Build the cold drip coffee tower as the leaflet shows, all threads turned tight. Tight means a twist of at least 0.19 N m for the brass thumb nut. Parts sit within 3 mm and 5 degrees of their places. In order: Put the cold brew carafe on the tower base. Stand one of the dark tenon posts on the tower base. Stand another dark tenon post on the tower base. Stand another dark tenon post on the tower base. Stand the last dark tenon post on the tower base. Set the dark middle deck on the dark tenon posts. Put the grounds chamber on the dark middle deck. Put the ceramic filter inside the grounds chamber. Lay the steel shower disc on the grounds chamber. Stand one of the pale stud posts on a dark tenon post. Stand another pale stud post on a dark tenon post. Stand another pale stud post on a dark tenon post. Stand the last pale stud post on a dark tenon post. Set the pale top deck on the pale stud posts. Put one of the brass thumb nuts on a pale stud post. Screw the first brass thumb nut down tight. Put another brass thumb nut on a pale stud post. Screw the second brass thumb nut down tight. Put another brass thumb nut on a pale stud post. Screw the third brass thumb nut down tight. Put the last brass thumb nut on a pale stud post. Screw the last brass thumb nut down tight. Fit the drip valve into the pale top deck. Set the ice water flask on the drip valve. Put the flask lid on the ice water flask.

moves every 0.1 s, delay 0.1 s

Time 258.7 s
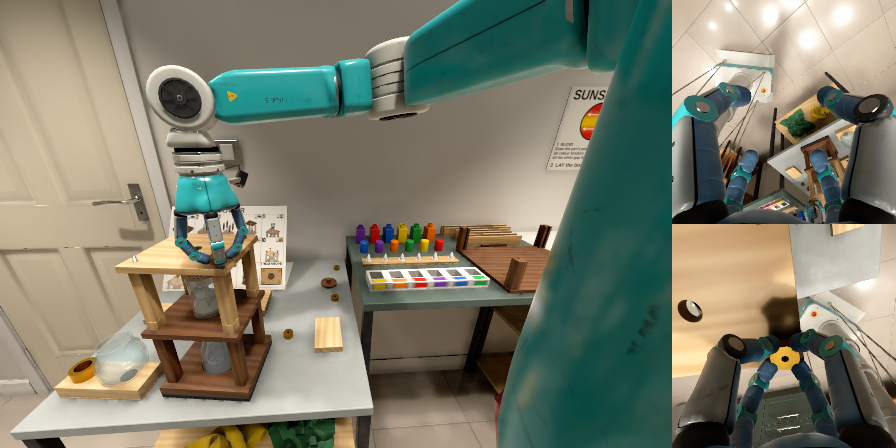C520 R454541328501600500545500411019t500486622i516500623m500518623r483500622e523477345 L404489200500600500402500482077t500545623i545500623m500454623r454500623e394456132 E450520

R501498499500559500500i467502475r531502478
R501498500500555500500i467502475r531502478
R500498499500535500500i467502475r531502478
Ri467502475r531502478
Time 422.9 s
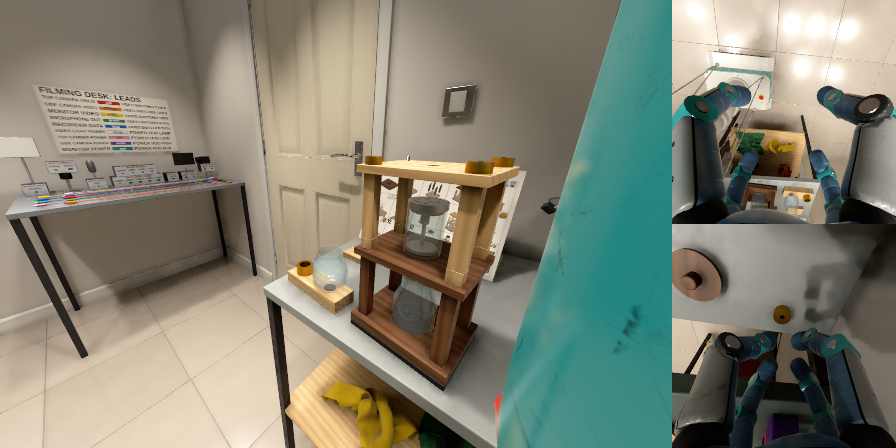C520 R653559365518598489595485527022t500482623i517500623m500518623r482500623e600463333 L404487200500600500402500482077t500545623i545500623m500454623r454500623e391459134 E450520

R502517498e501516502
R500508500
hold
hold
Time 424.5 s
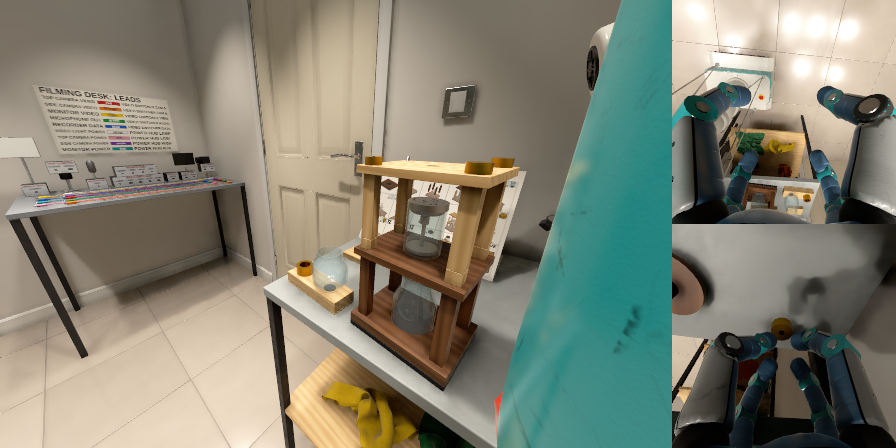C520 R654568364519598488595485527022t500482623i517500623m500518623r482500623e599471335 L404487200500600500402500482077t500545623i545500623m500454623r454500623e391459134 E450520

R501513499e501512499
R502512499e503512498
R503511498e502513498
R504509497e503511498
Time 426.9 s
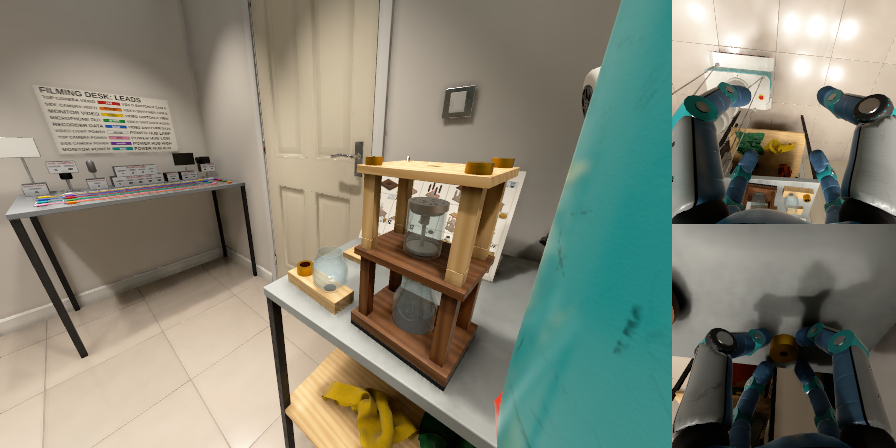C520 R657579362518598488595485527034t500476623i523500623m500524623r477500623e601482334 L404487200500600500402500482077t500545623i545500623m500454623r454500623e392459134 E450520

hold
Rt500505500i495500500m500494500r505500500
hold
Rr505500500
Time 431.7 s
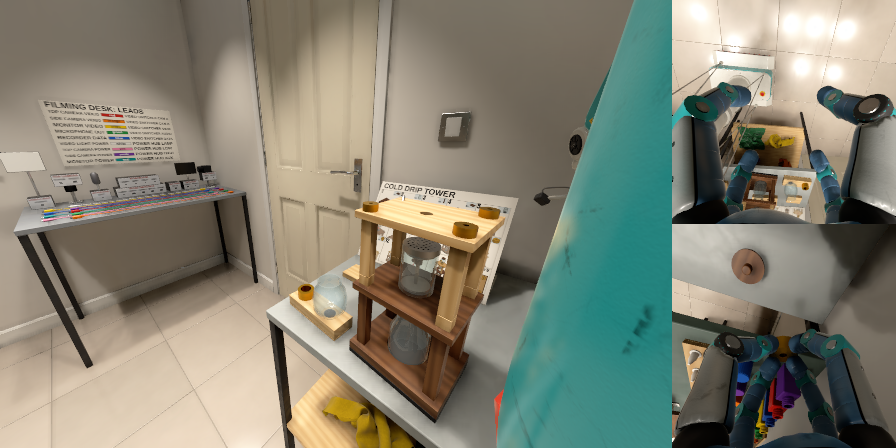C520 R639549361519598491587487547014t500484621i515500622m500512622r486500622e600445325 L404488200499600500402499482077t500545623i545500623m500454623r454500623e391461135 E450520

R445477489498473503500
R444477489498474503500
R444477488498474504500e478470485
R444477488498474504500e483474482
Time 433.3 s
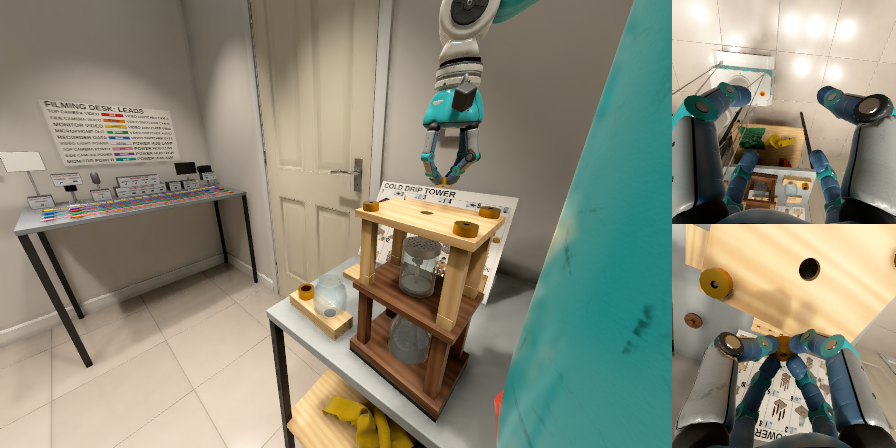C520 R543512343503600501451500587014t500484621i515500622m500512622r486500622e601430312 L404487200500600500402500482077t500545623i545500623m500454623r454500623e391460135 E450520

R470496494499484502500
R476505495
R486510497
R496511499
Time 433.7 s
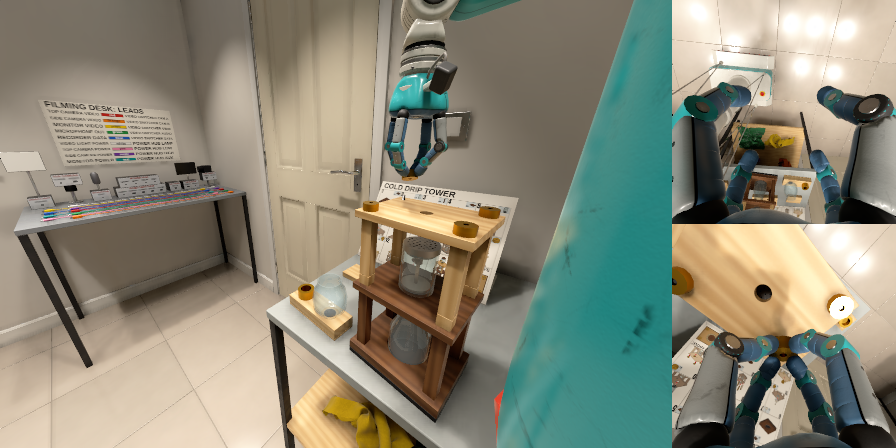C520 R529510340500600500432500573014t500484621i515500622m500512622r486500622e599442325 L404487200499600500402499482077t500545623i545500623m500454623r454500623e391460135 E450520

R501507499
hold
hold
R500499500
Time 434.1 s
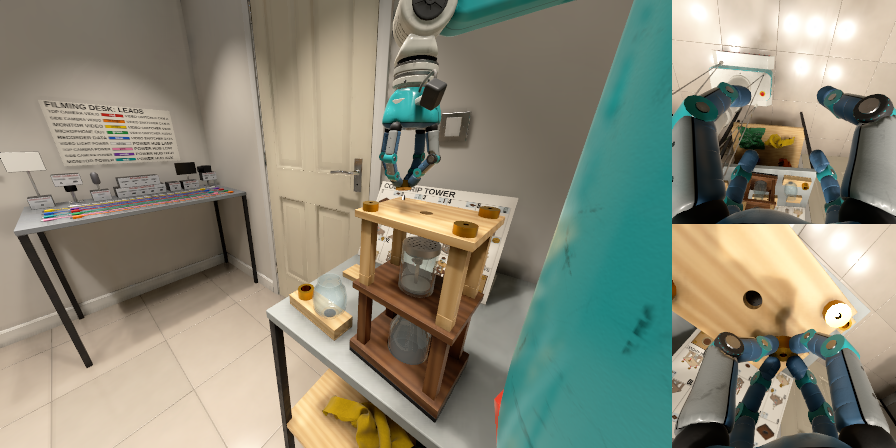C520 R528513340500600500432500573015t500484621i515500622m500512622r486500622e598445327 L404487200499600500402499482077t500545623i545500623m500454623r454500623e391460135 E450520

hold
hold
R501504496
R501510494
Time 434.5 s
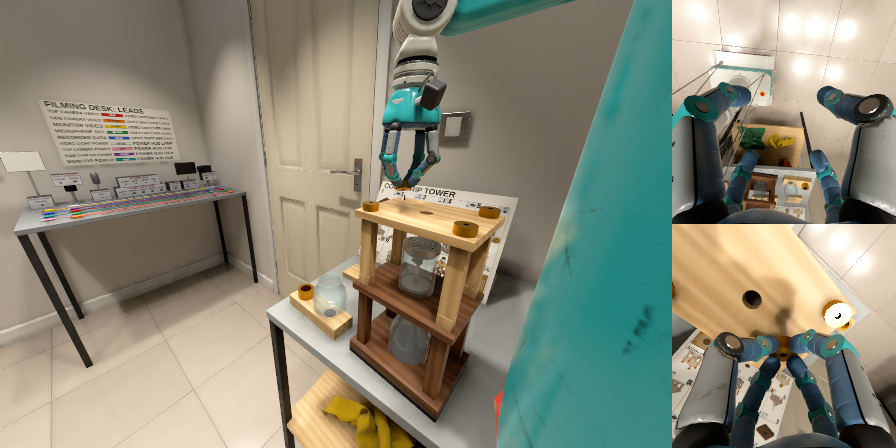C520 R528513340500600500432500574015t500484621i515500622m500512622r486500622e598445327 L404487200500600500402500482077t500545623i545500623m500454623r454500623e391460135 E450520

R501511495
R501509498
R501507499
R501505500
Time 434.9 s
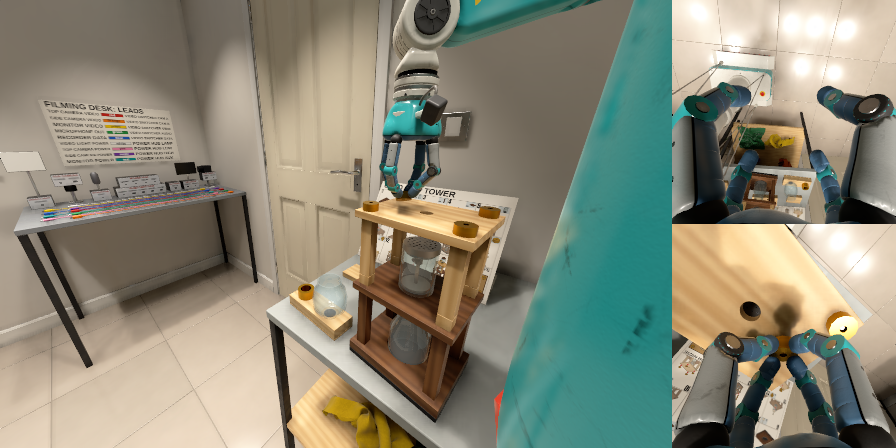C520 R528518338500600500432500574015t500485621i515500622m500513622r486500622e598446328 L404487200500600500402500482077t500545623i545500623m500454623r454500623e391460135 E450520

R500502500
hold
hold
hold
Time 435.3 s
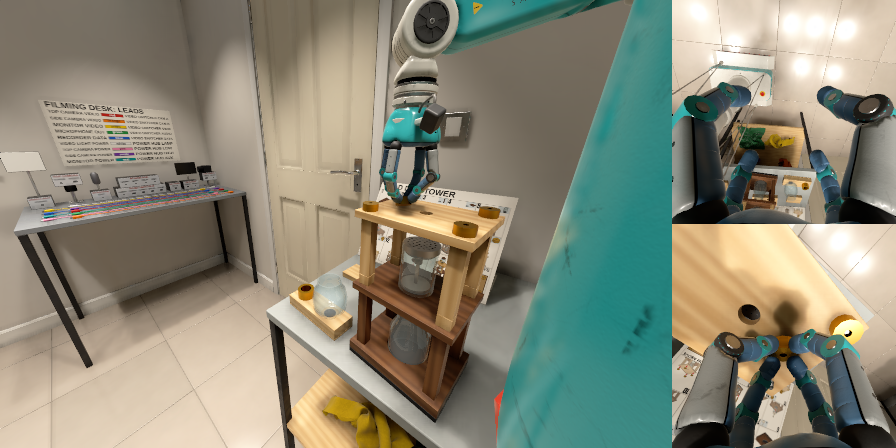C520 R528520339500600500432500574015t500485621i515500622m500513622r486500622e598447329 L404487200500600500402500482077t500545623i545500623m500454623r454500623e391460135 E450520

Rt500526481i464500469m500465467r535500467
Rt500512492i480500486m500481485r520500485
Rt500495500i503500499m500505498r496500498
Rt500488502i513500502m500515501r486500501
Rt500487502i514500502m500517502r484500502
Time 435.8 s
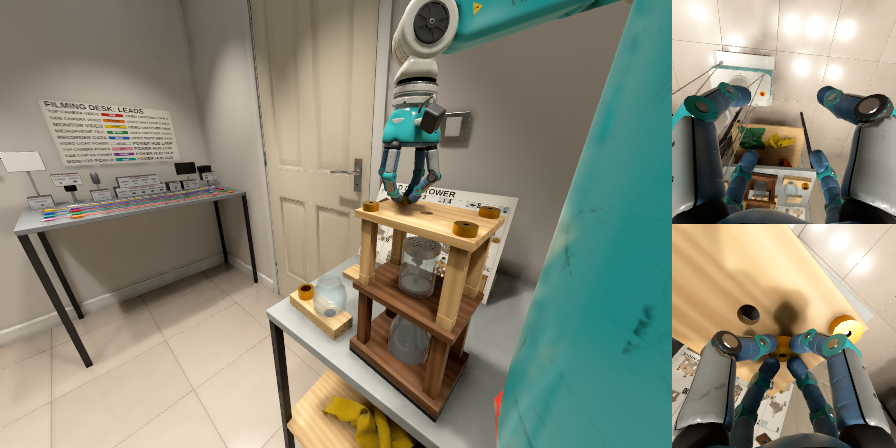C520 R528520338500600500432500573018t500482621i517500621m500514621r485500621e598447329 L404487200500600500402500482077t500545623i545500623m500454623r454500623e391460135 E450520

R501499499i512500502
Rt500497501i505500501m500506501r495500501
Ri501500500m500501500
Rr501500500
R500497500t500501500
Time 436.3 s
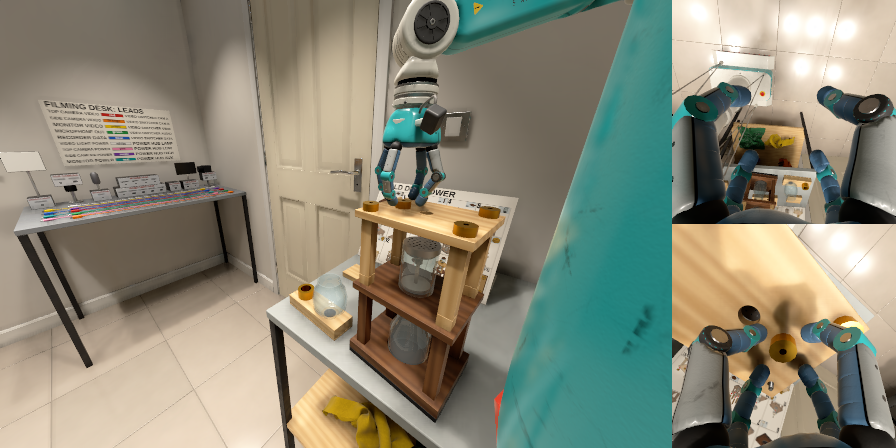C520 R528520338500600500432500573044t500471624i529500623m500528623r471500623e598447329 L404487200500600500402500482077t500545623i545500623m500454623r454500623e391460135 E450520

hold
hold
hold
R502501500
R502503500
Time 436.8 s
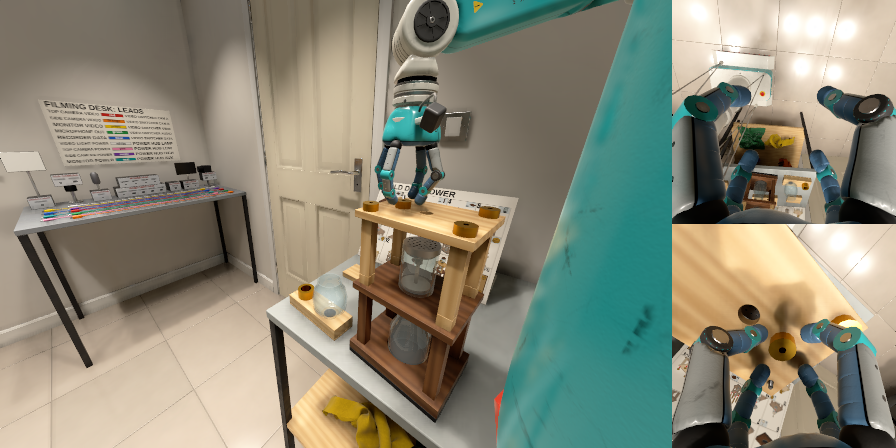C520 R528519338500600500432500574043t500472624i528500623m500528623r472500623e598447329 L404487200500600500402500482077t500545623i545500623m500454623r454500623e391460135 E450520

R502503499
R501503499
hold
R500500500
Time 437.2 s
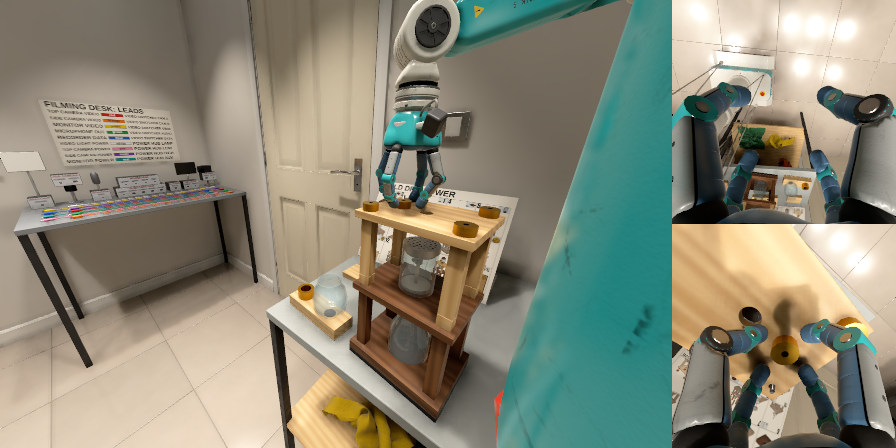C520 R529521338500600500432500573043t500472624i528500623m500528623r472500623e598447329 L404487200500600500402500482077t500545623i545500623m500454623r454500623e391460135 E450520

hold
hold
Rt500505500i496500500m500496500r505500500
Rt500506500i495500500m500495500
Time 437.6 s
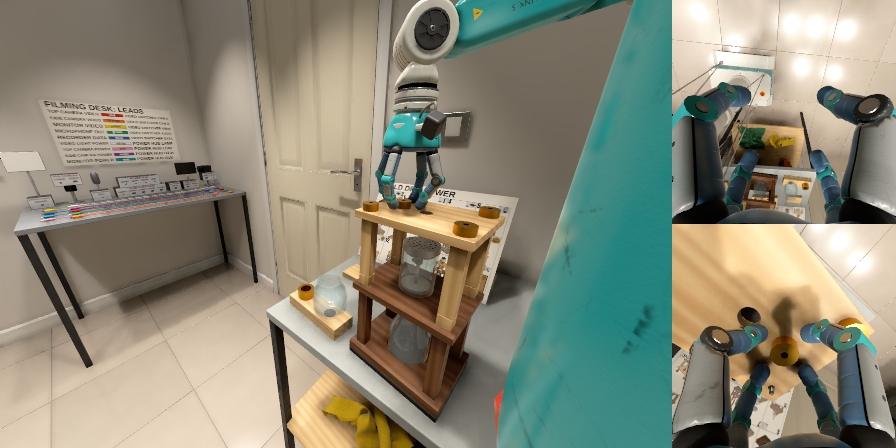C520 R529521338500600500432500574042t500472624i528500623m500528623r472500623e598447329 L404487200500600500402500482077t500545623i545500623m500454623r454500623e391460135 E450520

Rt500506500i495500500r505500500
Rt500506500i495500500m500495500r506500500
Rt500506500i495500500m500495500r505500500
Rt500506500i495500500m500495500r506500500
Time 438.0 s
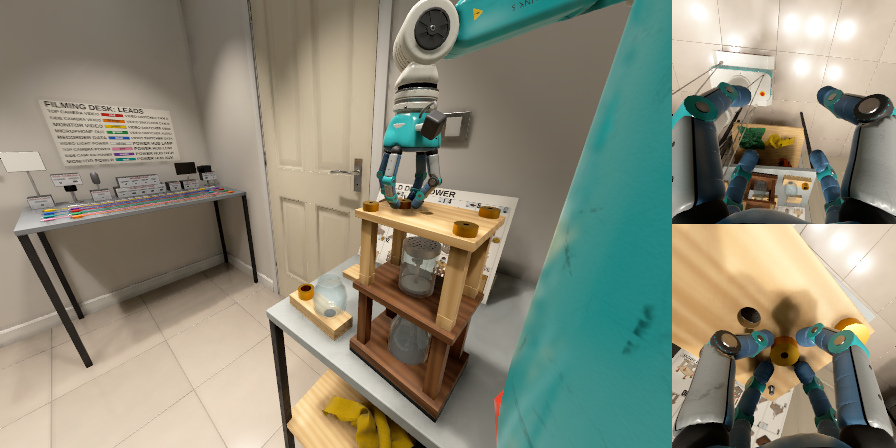C520 R529521338500600500432500574029t500480624i523500623m500523623r478500623e598447329 L404487200500600500402500482077t500545623i545500623m500454623r454500623e391460135 E450520

Rt500506500i495500500m500495500r506500500
Rt500506500i495500500m500495500r506500500
Rt500501499i497500500m500500499r506500500
Rt500509496i489500495m500489495r511500495
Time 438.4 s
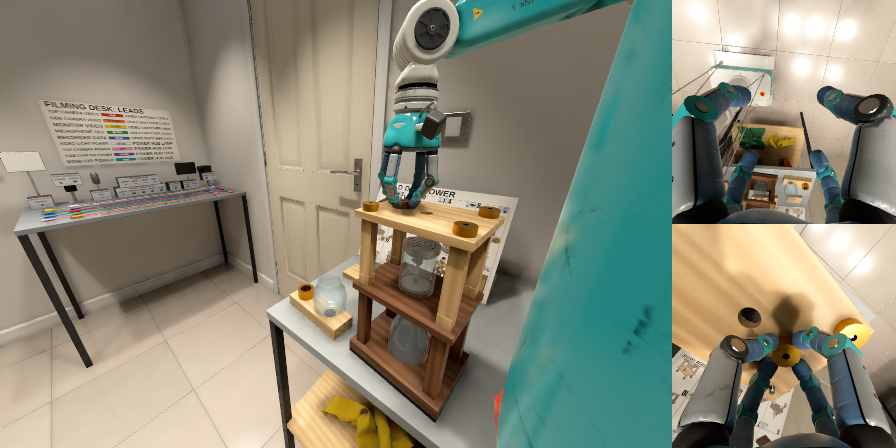C520 R529521338500600500432500574022t500484625i519500624m500520624r483500624e598447329 L404487200500600500402500482077t500545623i545500623m500454623r454500623e391460135 E450520

Rt500522486i472500481m500471481r528500480
Rt500531476i460500465m500459466r539500463
R501498499t500532473i458500461m500458462r541500459
R501491499i459500462r540500461
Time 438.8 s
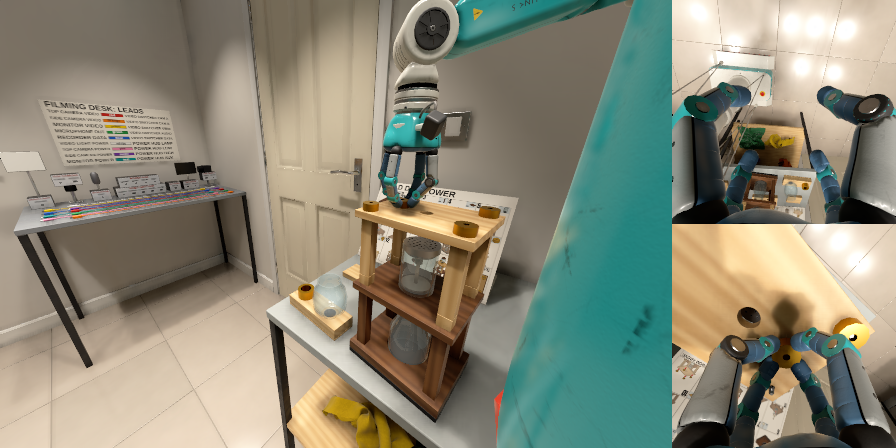C520 R529521338500600500432500574018t500486623i517500622m500518622r485500623e598447329 L404487200500600500402500482077t500545623i545500623m500454623r454500623e391460135 E450520

R501482501t500531475r540500462
R502475508500498500500
R505473515500496500500
R508474523500493500500
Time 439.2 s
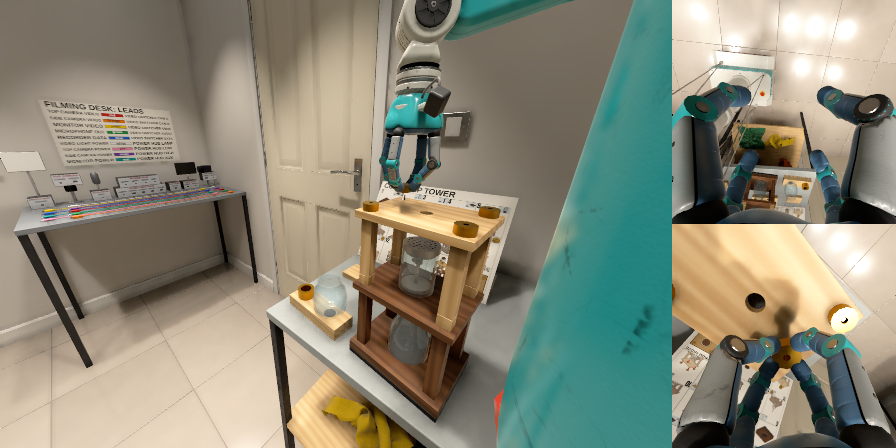C520 R529514341500600500431500572018t500487623i517500622m500518622r485500622e598444327 L404487200500600500402500482077t500545623i545500623m500454623r454500623e391460135 E450520

R509478527500492500500
R508491524500493500500
R505504517500496500500
R502510508
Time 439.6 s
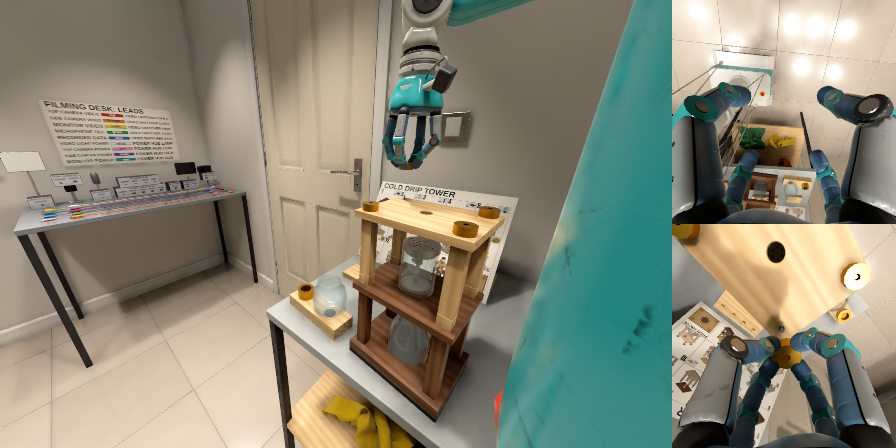C520 R533508351500600500424500565018t500487623i517500622m500518622r485500622e599441324 L404487200500600500402500482077t500545623i545500623m500454623r454500623e391460135 E450520

R501509502
R501505499501500500500
hold
hold
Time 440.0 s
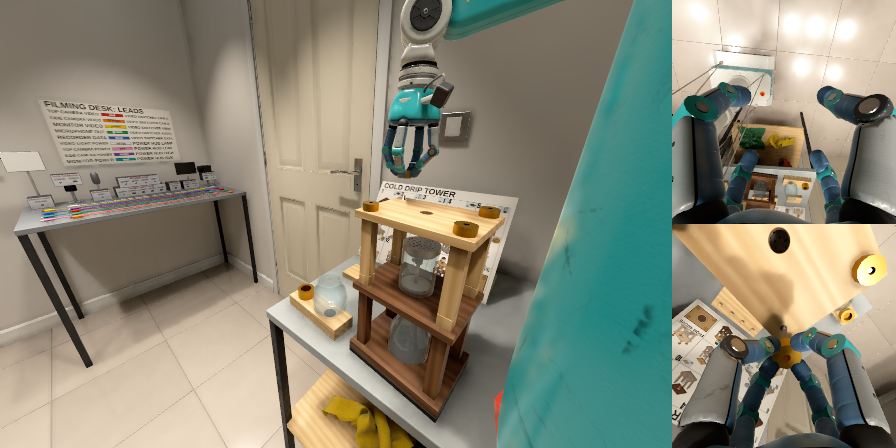C520 R533511352500600500423500564018t500487623i517500622m500518622r485500622e599443325 L404487200500600500402500482077t500545623i545500623m500454623r454500623e391460135 E450520

hold
hold
R501504499
R502509498
R501512498
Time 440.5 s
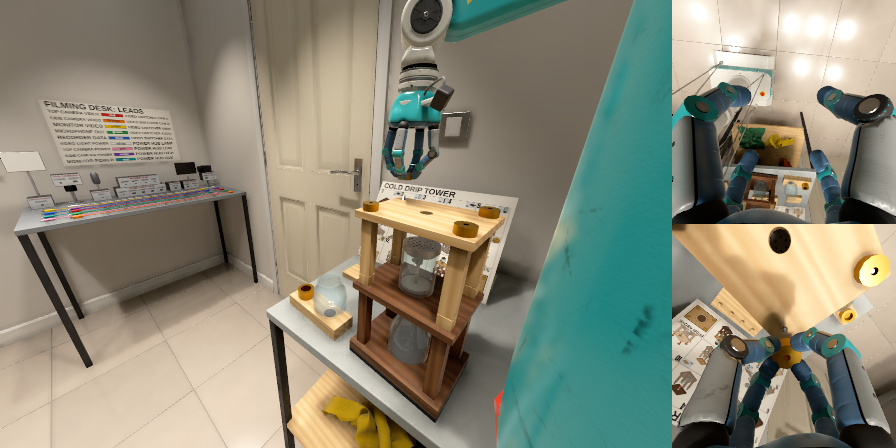C520 R533513352500600500423500564018t500487623i517500622m500518622r485500622e599443325 L404487200500600500402500482077t500545623i545500623m500454623r454500623e391460135 E450520

R501513499
R500511500
R500507500
R500503499
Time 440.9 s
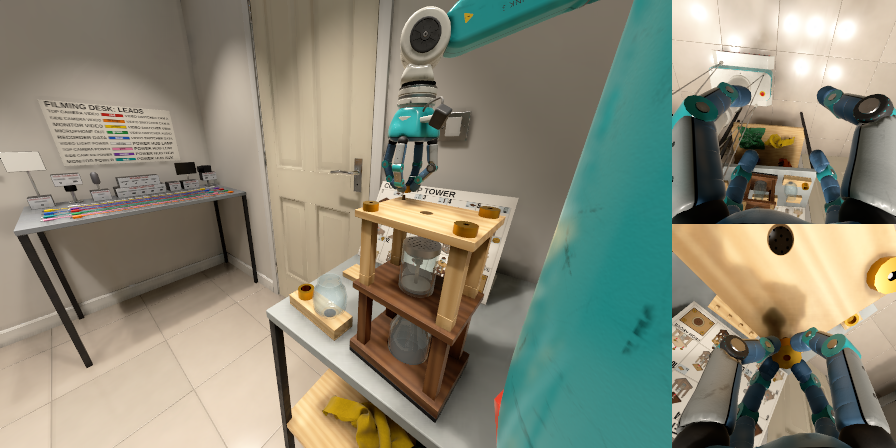C520 R533518352500600500423500564018t500487623i517500622m500518622r485500622e598444326 L404487200500600500402500482077t500545623i545500623m500454623r454500623e391460135 E450520

R501501499
R501500500
R501501500
R500501500
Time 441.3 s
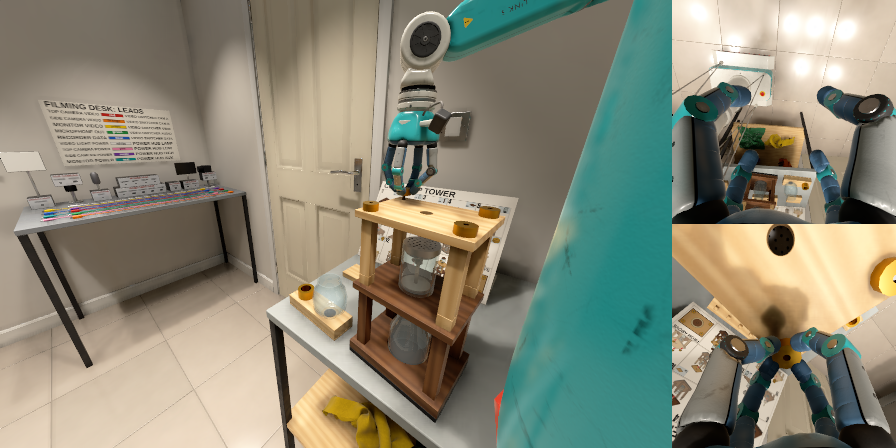C520 R533519352500600500423500564018t500487623i517500622m500518622r485500622e598445327 L404487200500600500402500482077t500545623i545500623m500454623r454500623e391460135 E450520

R500502499
R500502499
R501502500
hold
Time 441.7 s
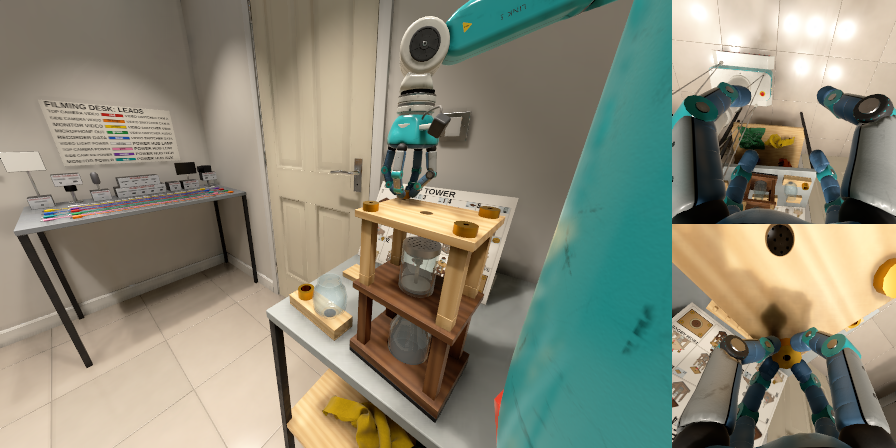C520 R533521352500600500423500564018t500487622i517500622m500518622r485500622e598445327 L404487200500600500402500482077t500545623i545500623m500454623r454500623e391460135 E450520

hold
R500500500t500530476i459501462m501458463r540501462
Ri459501462m501458463r540501462
Ri459501462m501458463r540501462
Ri459501462m501458463r540501462
Ri459501462m501458463r540501462
Ri459501462m501458463r540501462
R500500500500504500500i459501462m501458463r540501462
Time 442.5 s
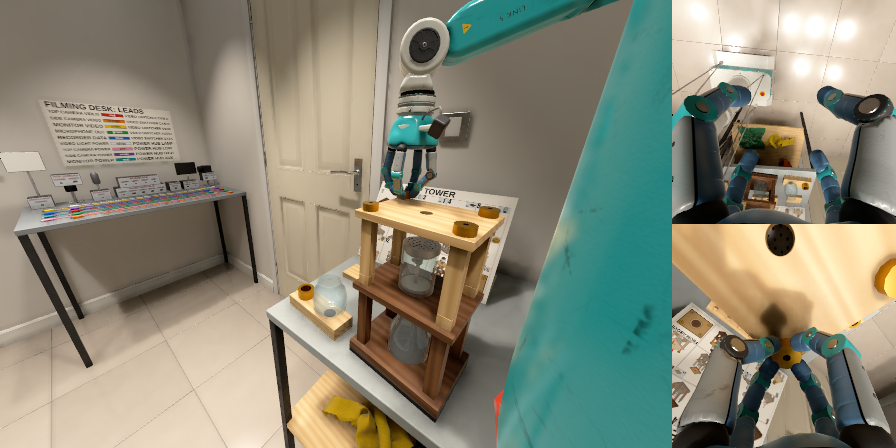C520 R533521352500600500423500564018t500487623i517500622m500518622r485500622e598446328 L404487200500600500402500482077t500545623i545500623m500454623r454500623e391460135 E450520

R500500500500524500500i459502462m501458463r540502462
R500500500499546500500i459502462m501459463r540502462
R501500500499556501500i459502462m501459463r540502462
R501500500500559501500i459502462m501459463r540502462
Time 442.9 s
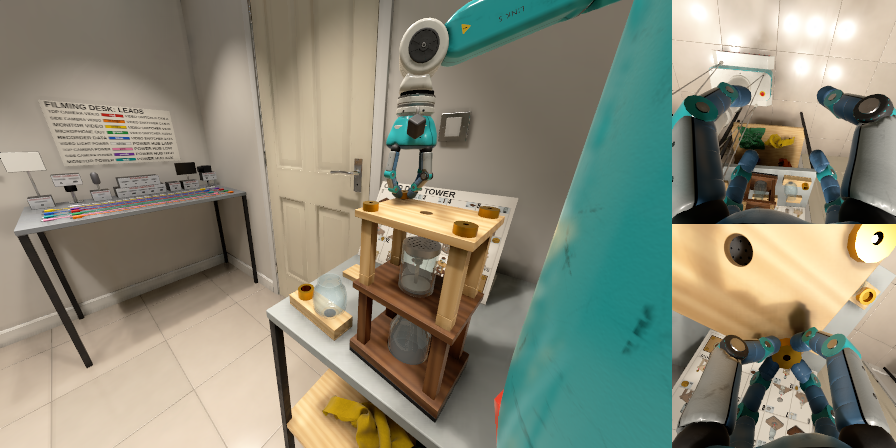C520 R533521352500600500458500591018t500487623i517500622m500518622r485500622e598446328 L404487200500600500402500482077t500545623i545500623m500454623r454500623e391460135 E450520

R500500500500560500500i459502462m501459463r540502462
R500500500499560500500i459502462m501459463r540502462
R501500500499559500500i459502462m501459463r540502462
R501500500499559500500i459502462m501459463r540502462
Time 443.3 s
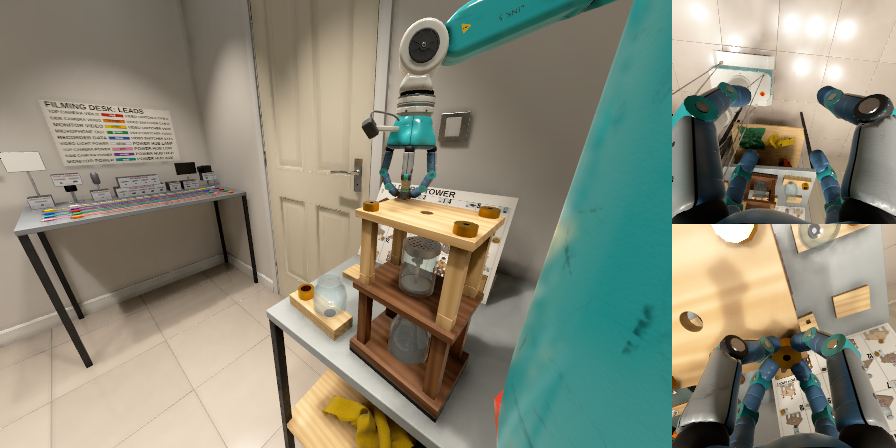C520 R533521352500600500543500590018t500487623i517500622m500518622r485500622e598445328 L404487200500600500402500482077t500545623i545500623m500454623r454500623e391460135 E450520

R501500500500560500500i459502462m501459463r540502462
R501500500500560501500i459502462m501459463r540502462
R501500500499559501500i459502462m501459463r540502462
R501500500499559500500i459502462m501459463r540502462
